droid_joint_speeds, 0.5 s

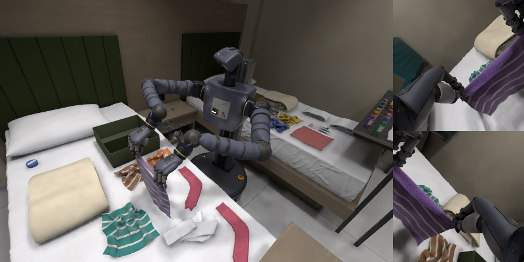R joints 102 29 -99 91 54 -73 71, 667 -115 835, 18 -11 -98, 98 -3 18, 0, tips 15 43 125, 22 51 126, 5 51 127, -12 47 122, -28 49 109. L joints 82 27 -70 79 52 -65 29, 713 93 834, 21 3 -98, -91 37 -19, 0, tips 17 -40 125, 22 -52 126, 7 -50 126, -13 -47 122, -28 -49 109. Torso joints 465. Base. Camera 1055 478 1437, -68 -47 -56, -60 79 7

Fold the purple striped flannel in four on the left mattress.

[-0.08, 0.00, -0.02, -0.08, -0.10, 0.10, 0.00, 1.00, 0.000, 0.000, 0.000, 0.000, 0.000, 0.000, 0.000, 0.000, 0.000, 0.000, 0.000, 0.000, 0.000, 0.000, 0.000, -0.04, -0.07, -0.02, -0.13, -0.07, 0.09, 0.00, 1.00, 0.000, 0.000, 0.000, 0.000, 0.000, 0.000, 0.000, 0.000, 0.000, 0.000, 0.000, 0.000, 0.000, 0.000, 0.000, 0.000, 0.000, 0.000, 0.000]
